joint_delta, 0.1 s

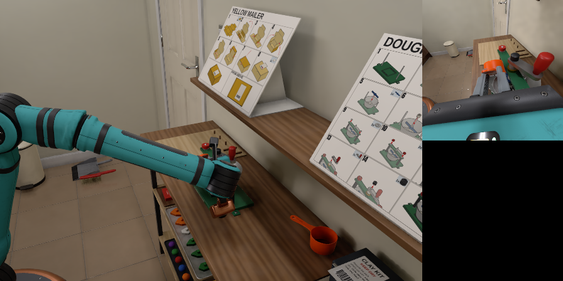R joints 14 17 97 70 94 55, 787 29 166, 4 96 -29, 99 1 14, 18. Base. Camera 557 -900 722, 23 86 -45, 96 -27 -2

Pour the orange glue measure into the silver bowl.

R504506504517511494482 B500500500
